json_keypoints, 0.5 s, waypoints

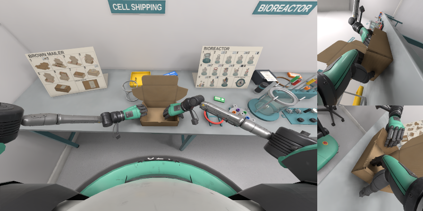R 410 -98 20, 14 -6 -99, 1 100 -6, 96, tips 15 -13 123, 20 99 126, 5 98 126, -12 107 122, -28 103 103. L 431 101 38, 57 -39 -72, 2 88 -47, 16, tips 15 -32 123, 21 -63 125, 3 -64 127, -13 -67 122, -28 -70 109. Base. Head 0 54. Camera 80 0 640, 57 0 -82, 0 -100 0
{"right": {"points": [393.5, -90.6, 139.0, 409.8, -156.2, 24.2, 410.5, -40.5, 16.7], "thumb": [15.4, -12.6, 122.7], "index": [20.4, 99.2, 125.7], "middle": [5.0, 98.2, 126.0], "ring": [-12.5, 107.0, 121.8], "little": [-27.9, 103.1, 103.0]}, "left": {"points": [363.2, 148.5, 125.3, 431.5, 117.3, 30.0, 430.8, 85.3, 46.9], "thumb": [14.7, -32.4, 122.7], "index": [21.0, -62.9, 125.1], "middle": [3.2, -64.3, 127.1], "ring": [-12.7, -67.1, 121.9], "little": [-28.0, -69.8, 109.1]}, "base": [0.0, 0.0, 0.000], "head": [0.000, 0.948]}

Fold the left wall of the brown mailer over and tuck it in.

{"right": {"points": [393.3, -90.6, 127.7, 408.3, -161.4, 15.8, 409.0, -46.1, 3.0], "thumb": [14.8, -12.4, 122.8], "index": [20.9, 91.7, 127.5], "middle": [3.6, 109.3, 126.1], "ring": [-12.4, 107.0, 121.9], "little": [-28.3, 104.2, 101.9]}, "left": {"points": [369.3, 128.8, 130.5, 434.8, 111.6, 30.9, 434.6, 90.4, 36.9], "thumb": [20.1, -40.5, 121.2], "index": [20.6, -59.0, 124.0], "middle": [4.3, -52.3, 122.2], "ring": [-12.8, -64.4, 121.9], "little": [-27.9, -68.5, 109.1]}}
